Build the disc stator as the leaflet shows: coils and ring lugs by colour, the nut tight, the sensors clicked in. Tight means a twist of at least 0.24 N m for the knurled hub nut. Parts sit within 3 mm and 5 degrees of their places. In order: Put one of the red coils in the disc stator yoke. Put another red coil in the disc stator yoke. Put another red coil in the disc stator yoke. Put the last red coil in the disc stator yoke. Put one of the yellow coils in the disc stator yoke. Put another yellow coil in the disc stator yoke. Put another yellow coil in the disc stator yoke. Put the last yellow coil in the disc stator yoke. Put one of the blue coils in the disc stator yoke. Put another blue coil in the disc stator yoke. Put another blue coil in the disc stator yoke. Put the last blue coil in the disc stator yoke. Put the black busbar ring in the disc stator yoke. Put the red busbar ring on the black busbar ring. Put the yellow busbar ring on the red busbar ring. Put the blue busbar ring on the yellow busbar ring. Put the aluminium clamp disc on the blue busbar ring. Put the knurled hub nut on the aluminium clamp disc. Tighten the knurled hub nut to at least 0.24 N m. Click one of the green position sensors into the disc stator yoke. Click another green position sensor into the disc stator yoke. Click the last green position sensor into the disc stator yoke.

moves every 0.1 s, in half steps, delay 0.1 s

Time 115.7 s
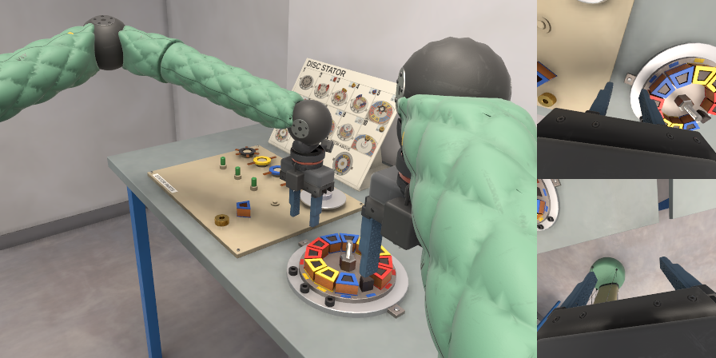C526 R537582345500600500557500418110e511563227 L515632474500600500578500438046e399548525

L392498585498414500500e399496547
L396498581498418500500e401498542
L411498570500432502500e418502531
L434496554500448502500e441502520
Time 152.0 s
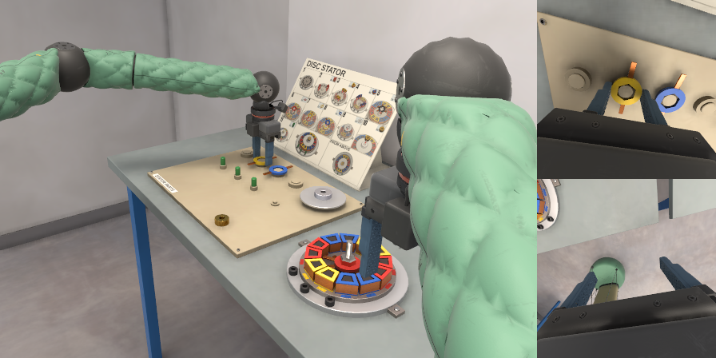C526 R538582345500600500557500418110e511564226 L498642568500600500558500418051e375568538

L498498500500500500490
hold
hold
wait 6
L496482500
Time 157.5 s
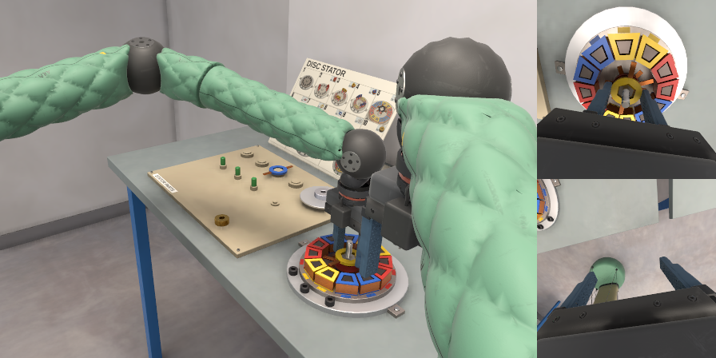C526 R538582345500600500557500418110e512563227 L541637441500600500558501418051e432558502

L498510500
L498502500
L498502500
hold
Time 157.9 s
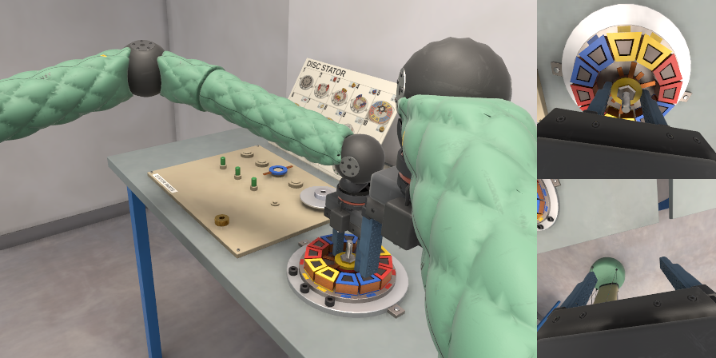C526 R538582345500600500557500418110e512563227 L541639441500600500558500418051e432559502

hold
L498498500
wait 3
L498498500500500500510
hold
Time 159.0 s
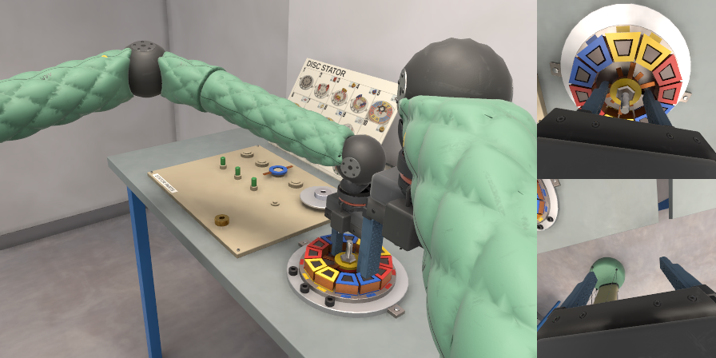C526 R538583345500600500557500418110e512563227 L541639441500600500558500418061e432559502

L498468500
L498436500
L496408504500500498506e501464492
L488414531e486468507
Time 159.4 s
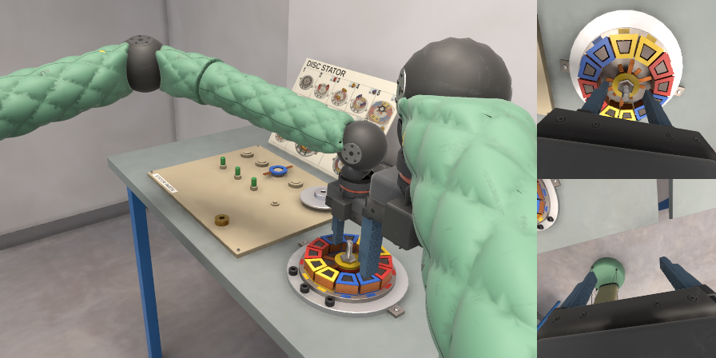C526 R538583345500600500557500418110e512563227 L541628442500600500558500418061e431554503

L478440565e472480522
L467472600e459502539
L464488622e447510549
L461498632e447516549
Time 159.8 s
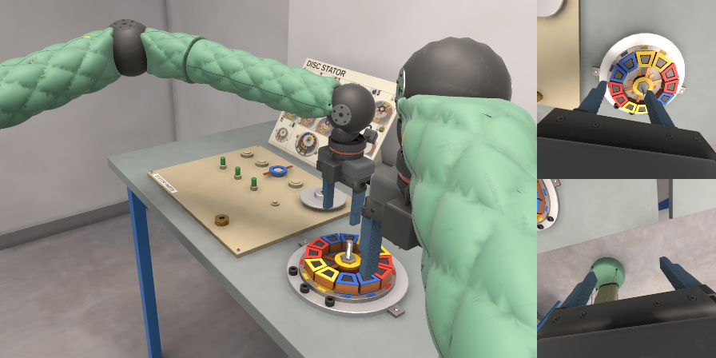C526 R538582345500600500557500418110e512563227 L536620460501600500558500418067e420550512

L459498634e445516546
L459496630e447514541
L459498632e449516537
L459498630e454518533
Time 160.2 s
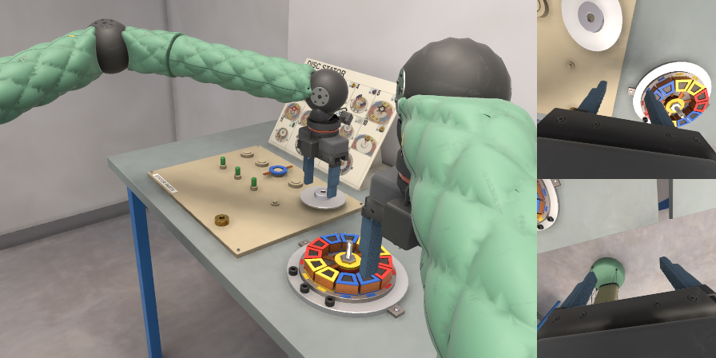C526 R538582345500600500557500418110e511564227 L528620488501600500558500418067e405552522

L459498632e458518529
L459496638e458518527
L459498634e460520523
L459506632e467522520
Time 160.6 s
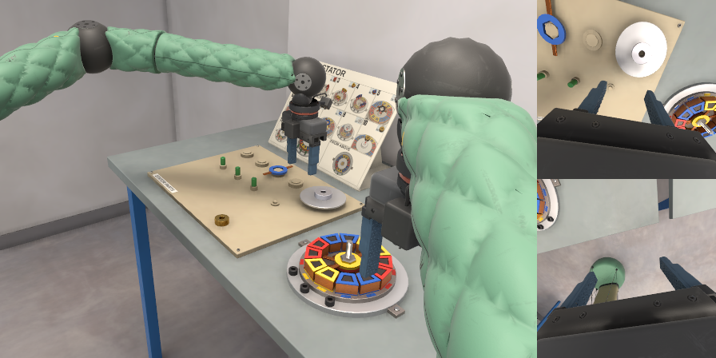C526 R538582345500600500557500418110e511563227 L520620516500600500558500418067e393554530

L459518630e475526516
L459540630e481536515
L460562628e489550513
L469560598e500542506
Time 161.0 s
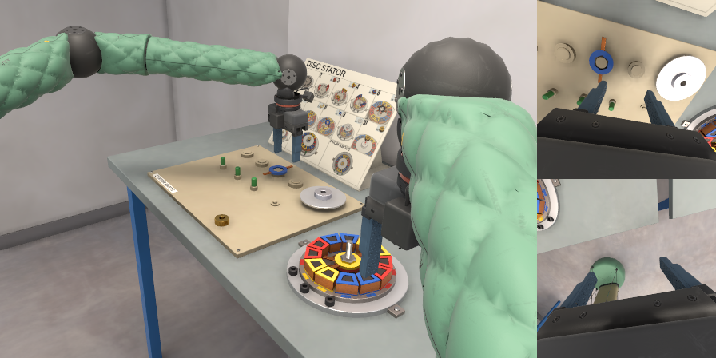C526 R538582345500600500557500418110e511563226 L512629543500600500558500418067e385560534

L480540563
L490516525
hold
hold
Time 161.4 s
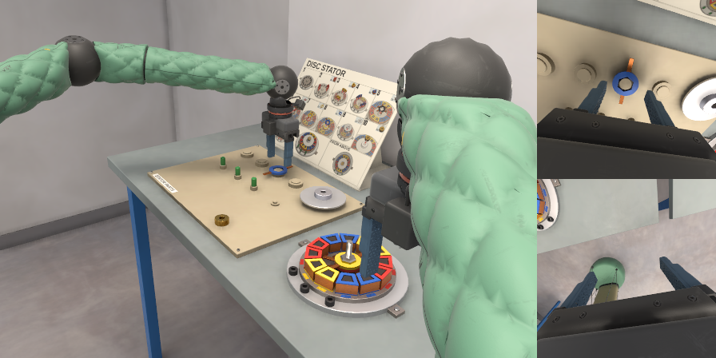C526 R538582345500600500557500418110e511564226 L509634552500600500558500418067e383563535

hold
L498512502
L496526502
L496532502
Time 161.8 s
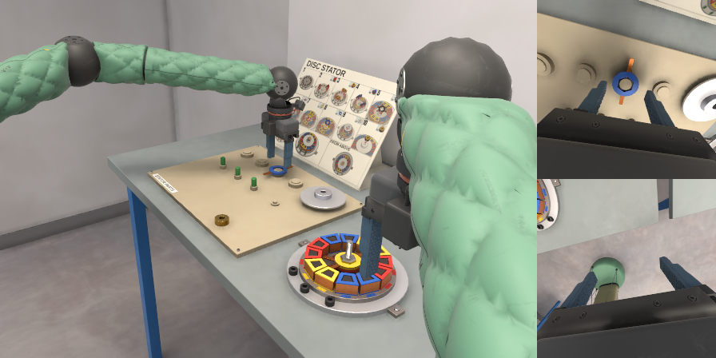C526 R538582345500600500557500418110e511564226 L509637552500600500558500418067e383564535

L498528500
L498520500
L498510500500500500460
L496502500500500500460
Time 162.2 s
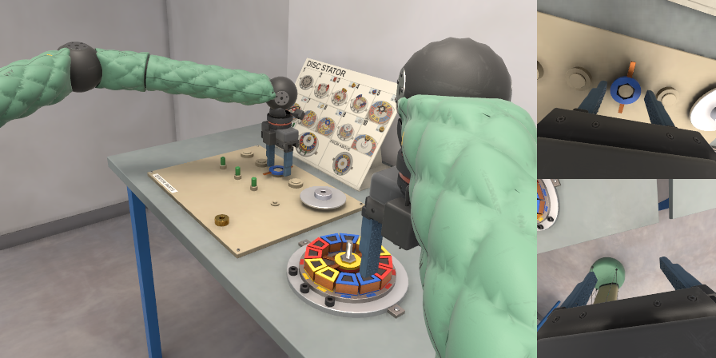C526 R538582345500600500557500418110e511564226 L509642552500600500558500418067e384567535

L496500500500500500460
hold
hold
L498496500500500500460
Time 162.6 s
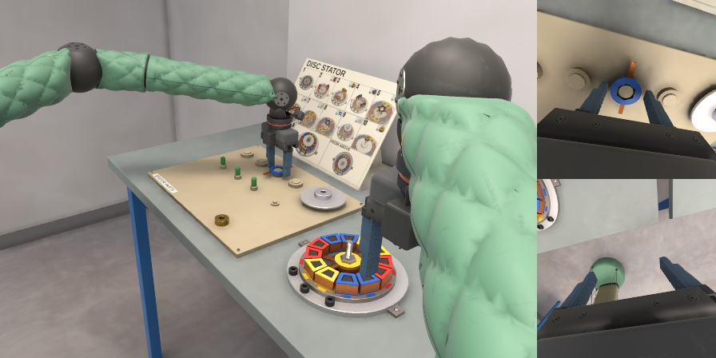C526 R538582345500600500557500418110e511564226 L509642552500600500558500418051e384567535

L498496500500500500490
L498498500500500500490
L496498500500500500490
hold
hold
L498496500
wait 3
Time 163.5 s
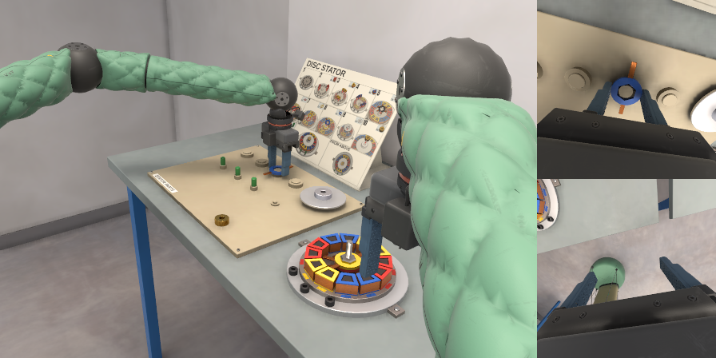C526 R538582345500600500557500418110e511564226 L509642552500600500558500418051e384567535

L498482500
L498460498e513490493
L499428492500498500500e515472491
L504406476500494500500e515464489
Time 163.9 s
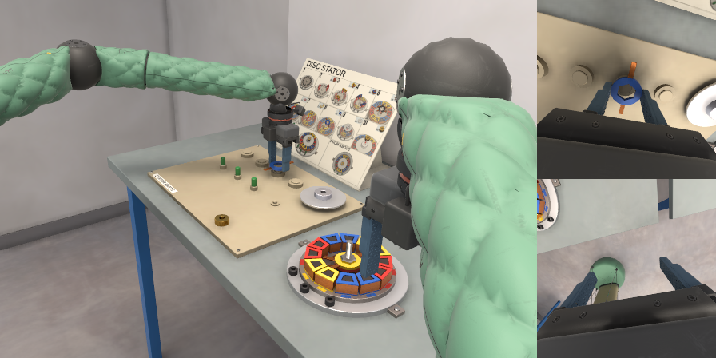C526 R538582345500600500557500418110e511564226 L509637551500600500558500418051e384565535

L514420437500484500500e525470486
L527452400498472500500e539478481
L534480376498466500500e554484475
L536492372500464500500
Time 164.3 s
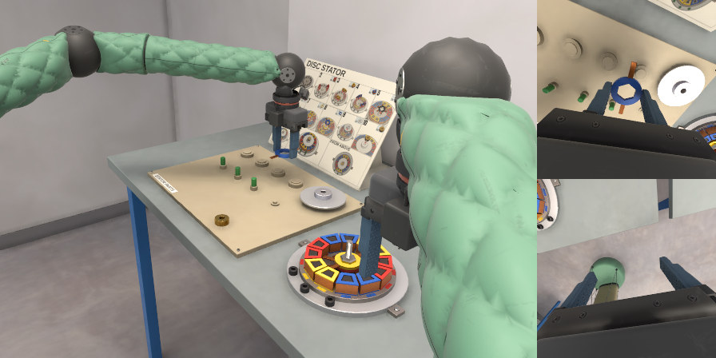C526 R538582345500600500557500418110e511564226 L515623532500600500572500430051e388556532

L535498370500464500500
L533496370498464500500e564496468
L533496370498466500500e566494464
L535494370498466500500e569494460
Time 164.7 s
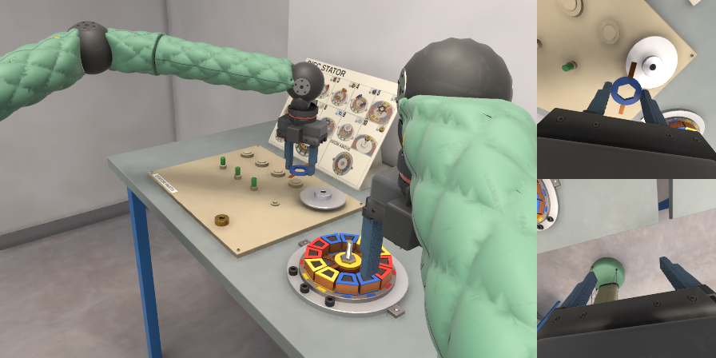C526 R538582345500600500557500418110e511563227 L523623505500600500587500451051e398553527

L537496366500464498500e575494455
L535496368500464498500e577496451
L535498368500464500500e578498447
L535498370498464500500e578498443
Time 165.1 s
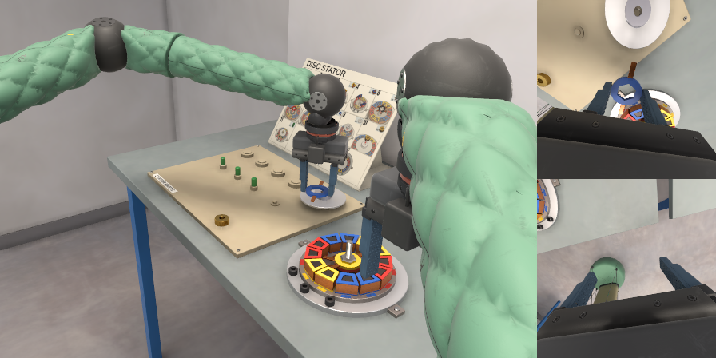C526 R538583345500600500557500418110e511563227 L531623477500600500597500476051e412550518

L535496370498464500500e580498437
L533496370500464500500e579498433
L532494378500468498500e575498433
L527496398500472498500
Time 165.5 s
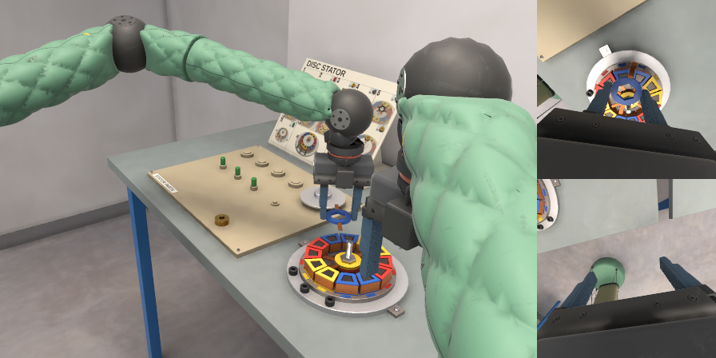C526 R538583345500600500557500418110e512563227 L539623450500600500600500501051e426547505

L514502439498482500500
L504512472498492500500
L498534496
L498552500
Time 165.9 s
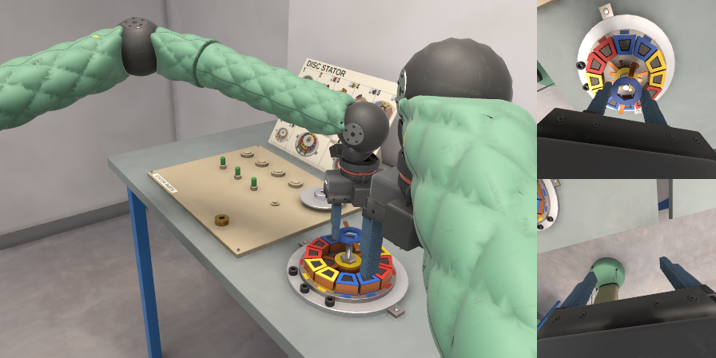C526 R538582345500600500557500418110e512563227 L541627441500600500600500509051e431549501

L498548500e519532489
L498532500
L498512500
hold
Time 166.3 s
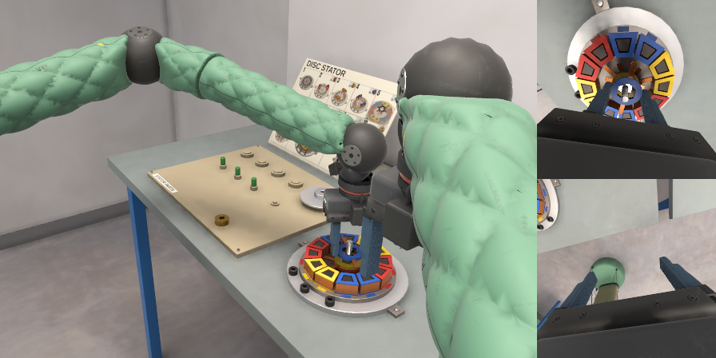C526 R538583345500600500557500418110e511563227 L541635441500600500600500509051e432553501

L496496502
hold
hold
L496498500
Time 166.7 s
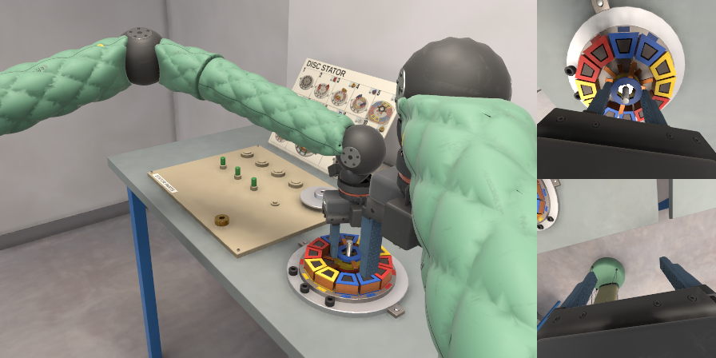C526 R538582345500600500557500418110e512563227 L541635441500600500600500509051e432553501

L496500500
L496504500
L496506500
L496506500
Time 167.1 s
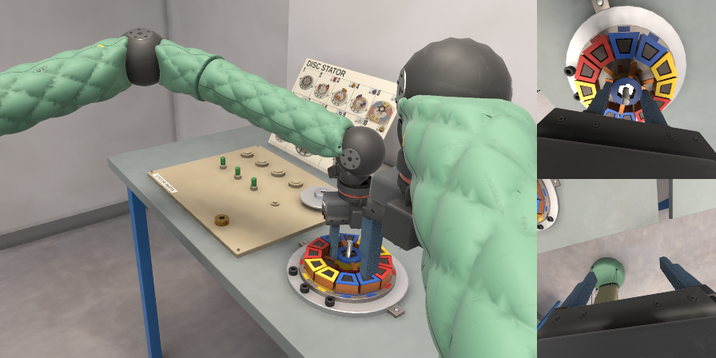C526 R538582345500600500557500418110e512563227 L541636441500600500600500509051e432553501

L498506502
L498506502
L498506500
L498504500
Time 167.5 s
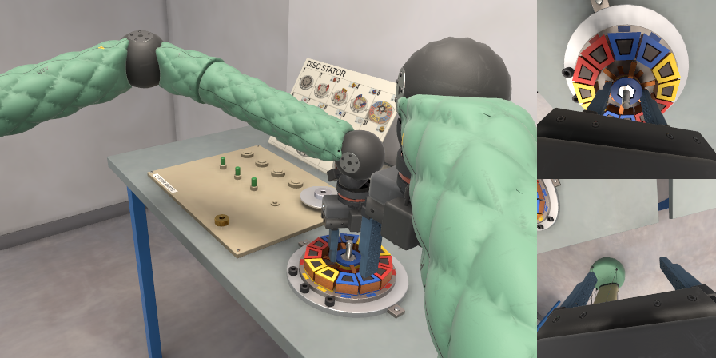C526 R538582345500600500557500418110e512563227 L541638441500600500600500509051e432554501

hold
hold
L498496500
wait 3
L496496500
hold
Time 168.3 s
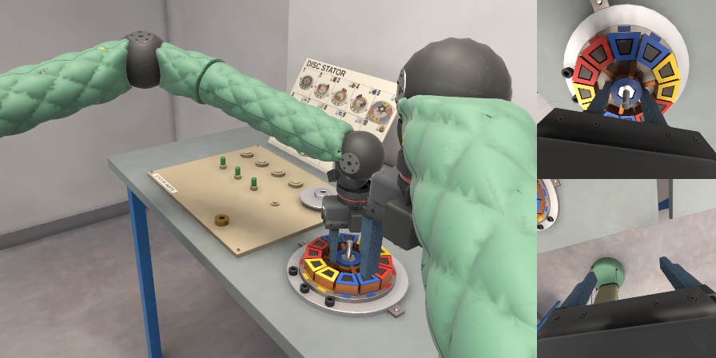C526 R538582345500600500557500418110e512563227 L541638441500600500600500509051e432554501

hold
hold
L498496500500500500510
L498496500500500500509
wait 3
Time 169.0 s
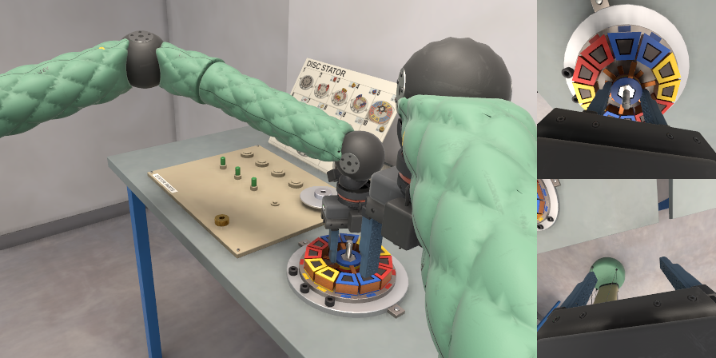C526 R538582345500600500557500418110e512563227 L541638441500600500600500509054e432554501

hold
L496494502
L496482504
L497470512
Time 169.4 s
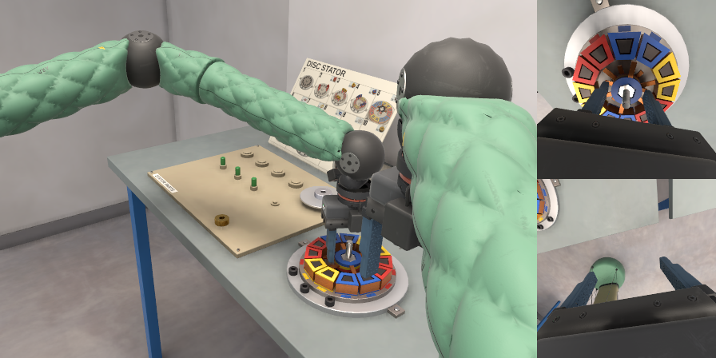C526 R538583345500600500557500418110e512563227 L541637441500600500600500509060e432554502

L495468542
L493474578
L491484614e468506532
L490494628e468512532
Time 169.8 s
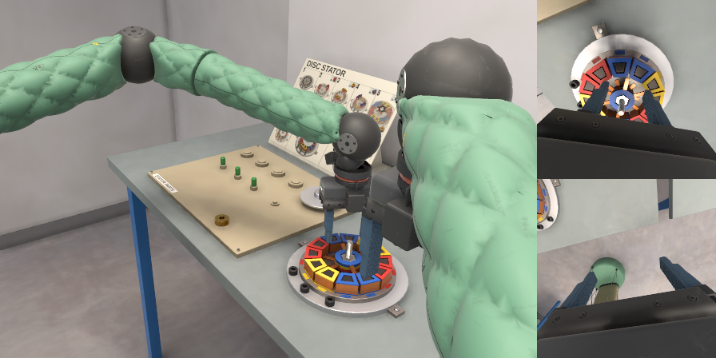C526 R538582345500600500557500418110e512563227 L540632456500600500600500509060e426553507

L489498640e466518534
L489498640e470524530
L489496638e472522526
L489498634e479524521
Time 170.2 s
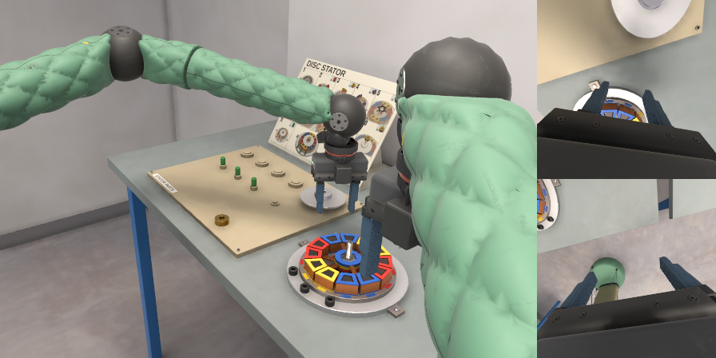C526 R538582345500600500557500418110e511564227 L538632485500600499600500509060e416555515

L489496636e483524517
L490496626e489524511
L492496592e498520504
L494498554e508516497
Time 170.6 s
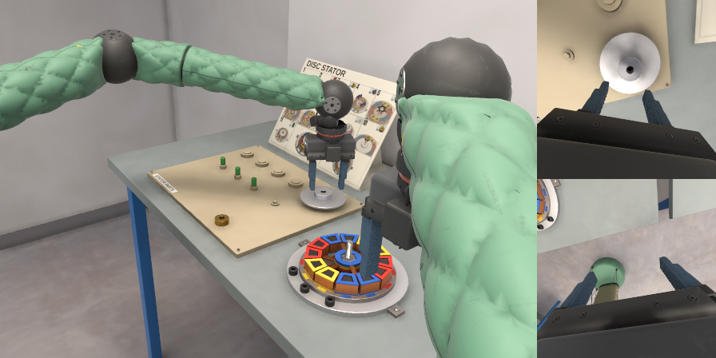C526 R538582345500600500557500418110e511563227 L537632510500600499600500509060e411557520

L497496522502502498500
hold
hold
L496498500
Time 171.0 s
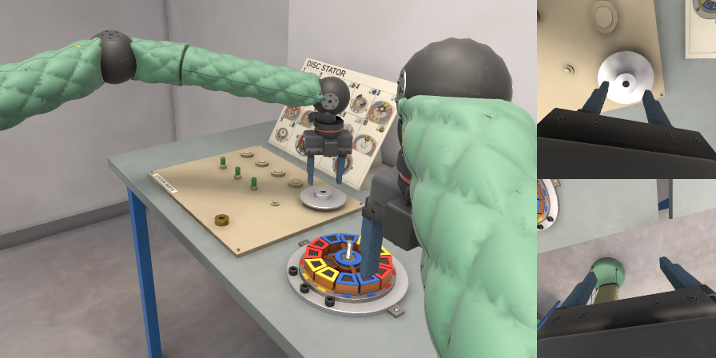C526 R538582345500600500557500418110e511564226 L537632513500600500600500508060e410557520

hold
hold
L498508500
L498524500
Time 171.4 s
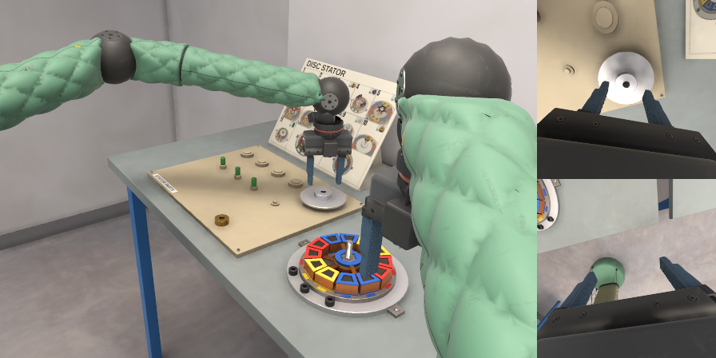C526 R538582345500600500557500418110e511564227 L536633513501600500600499508060e410558520

L498534500
L498534500
L498526500
L498514500500500500460
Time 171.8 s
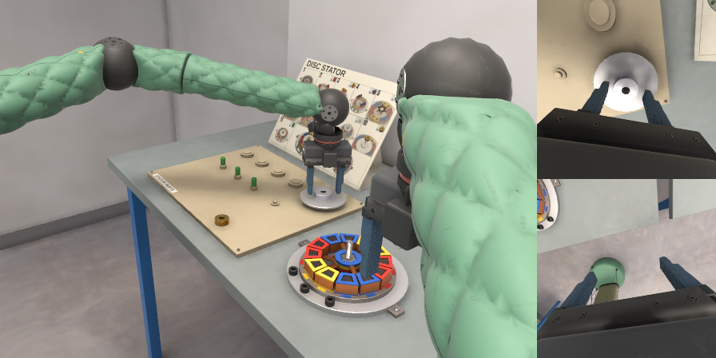C526 R538583345500600500557500418110e511564227 L537640513500600500600500508060e411562521

L496504500500500500460
L496498500500500500460
L498498502500500500460
L500498500500500500490
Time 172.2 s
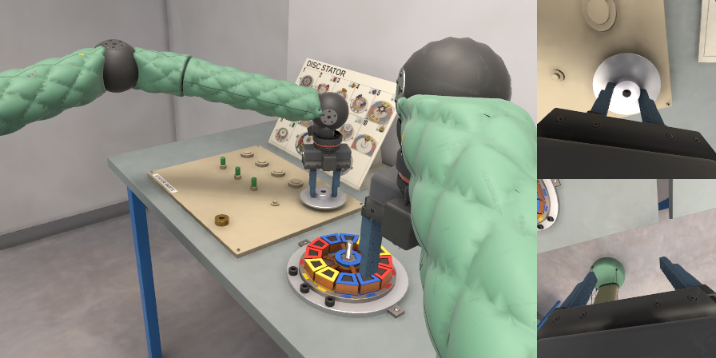C526 R538582345500600500557500418110e511564227 L536641513500600500600500508044e411563520

L498498502500500498490
L498498502500500498490
hold
hold
hold
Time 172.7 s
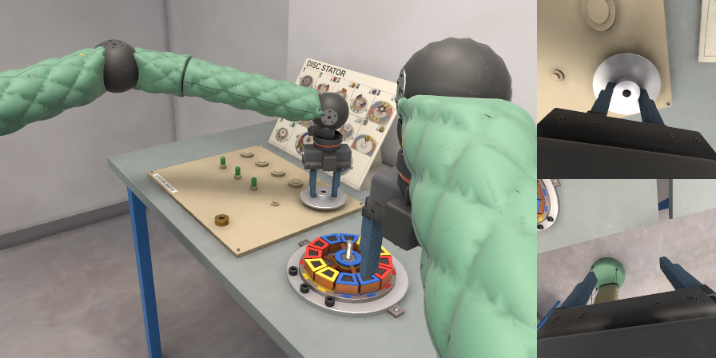C526 R538582345500600500557500418110e511564227 L536641513500600500600500508044e411563520

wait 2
L498482500e517496489
L498460500
L499424492
L498404476
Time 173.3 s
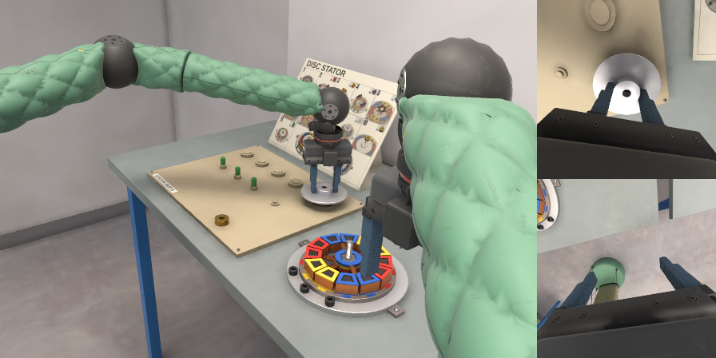C526 R538583345500600500557500418110e511563226 L537634512500600500600500508044e410558520

L500418434e524466477
L505450396e534474470
L506478374e546488465
L507490366e549496463
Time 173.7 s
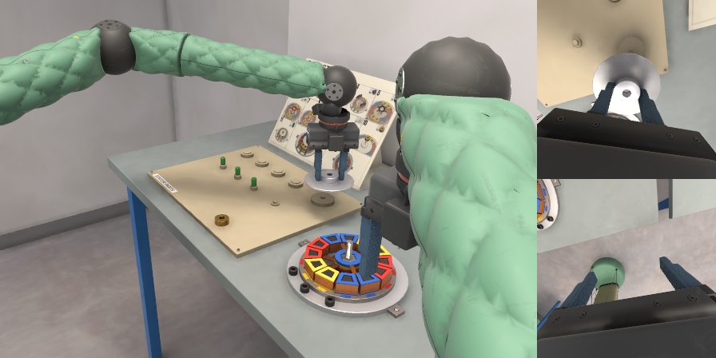C526 R538582344500600500557500418110e511563226 L538622493500600500600500508044e413550517

L505498364e553498459
L505496366e553500457
L505494364e557500452
L505494362e560502448
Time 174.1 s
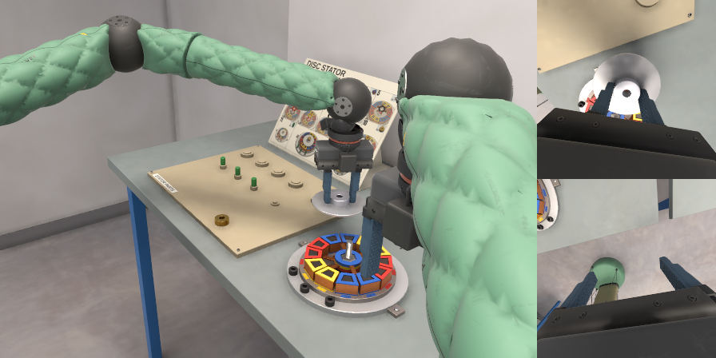C526 R538582345500600500557500418110e512563227 L540622465500600500600500508044e422548509

L504496372e560502446
L503498388e553504449
L501508430
L498514470
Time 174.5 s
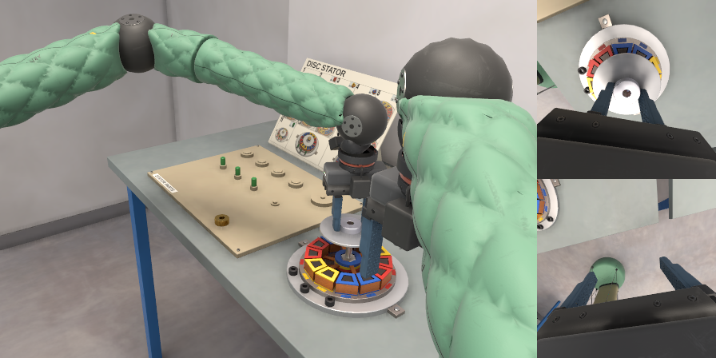C526 R538583344500600500557500418110e512563227 L541623442500600501600500508044e430547501

L496510496
hold
hold
hold
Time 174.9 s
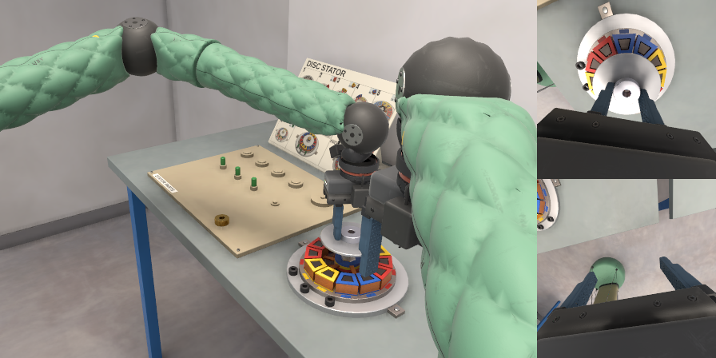C526 R538582345500600500557500418110e512563227 L541625441500600500600500508044e430548501

hold
hold
L498498502
L496502500
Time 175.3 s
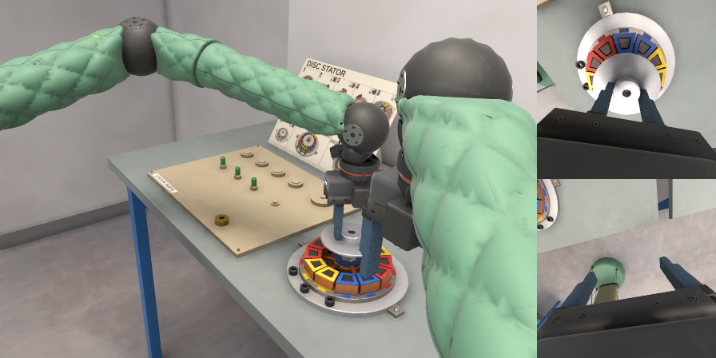C526 R538582345500600500557500418110e512563227 L541625441500600500600500508044e431548501

L496506500
L496506500
L496506500
L498508500
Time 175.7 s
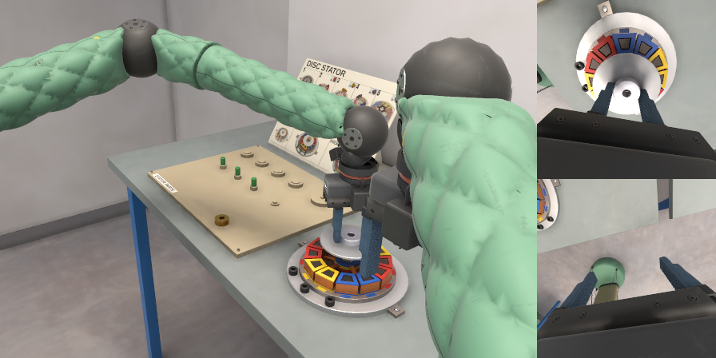C526 R538582345500600500557500418110e512563227 L541627441500600500600500508044e431549501

L498508500
L498508500
L496508500
L496508500
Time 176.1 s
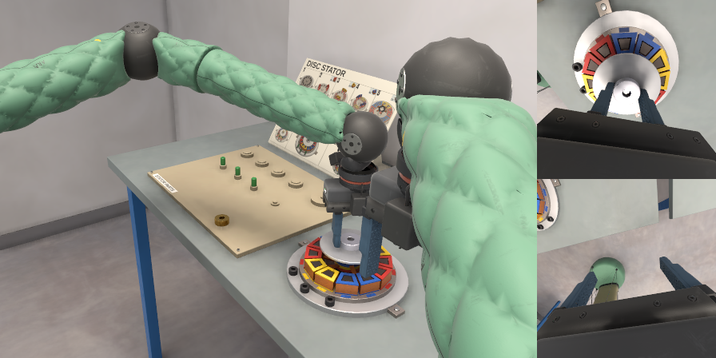C526 R538582345500600500557500418110e512563227 L541629441500600500600500508044e431550501

L498506500
L498506500
L498506500
L498508500
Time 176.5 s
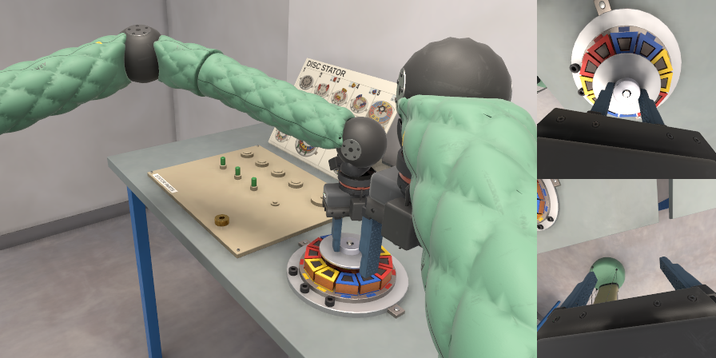C526 R538582345500600500557500418110e512563227 L541632441500600500600500508044e431552501

L498508500
L496508500e513514491
L496508500e513508489
L498508500e513510489
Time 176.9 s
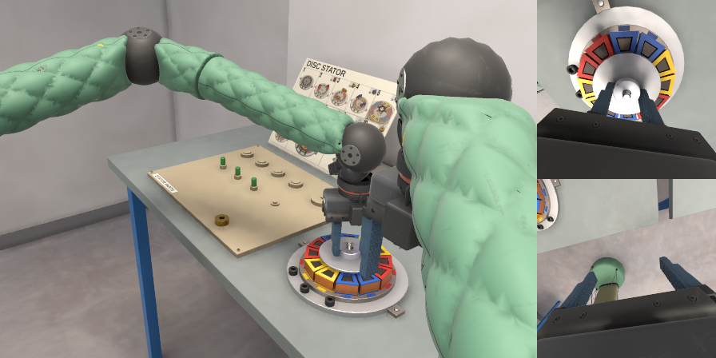C526 R538583345500600500557500418110e512563227 L541634441500600500600500508044e432552501

L498504500e513516491
hold
hold
L498496500
hold
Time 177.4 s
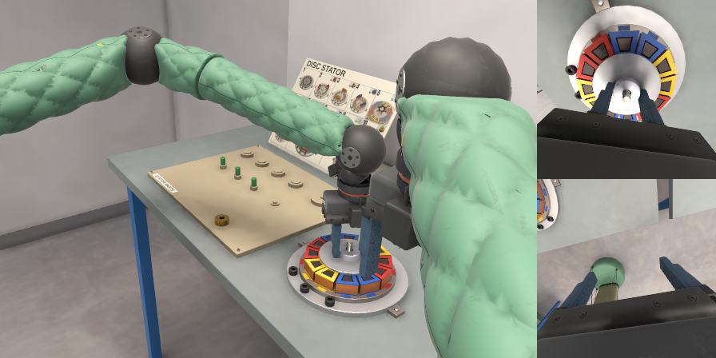C526 R538582345500600500557500418110e512563227 L541635441500600500600500508044e432552501

hold
hold
L496496500
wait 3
L498496500500500500510
L498496500500500500508
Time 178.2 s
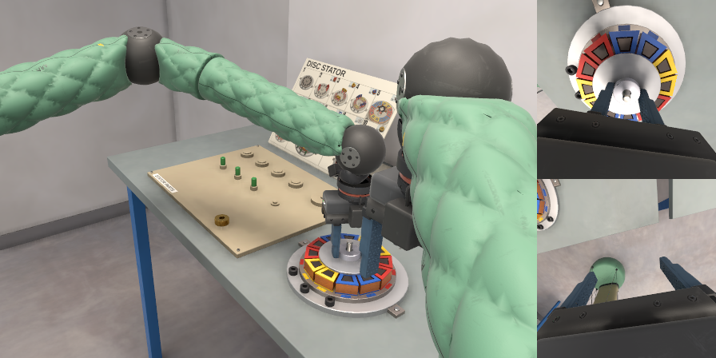C526 R538582345500600500557500418110e512563227 L541635441500600500600500508044e432552501

hold
hold
hold
L496488502
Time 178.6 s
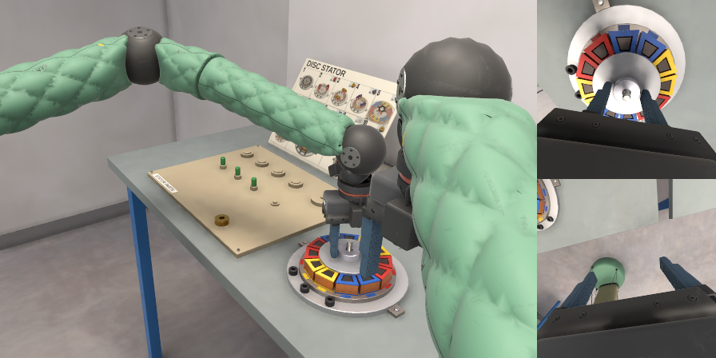C526 R538582345500600500557500418110e512563227 L541635441500600500600500508052e432552501

L496476502
L498456500
L498438500500500500495
L483444509500498500500e492480501
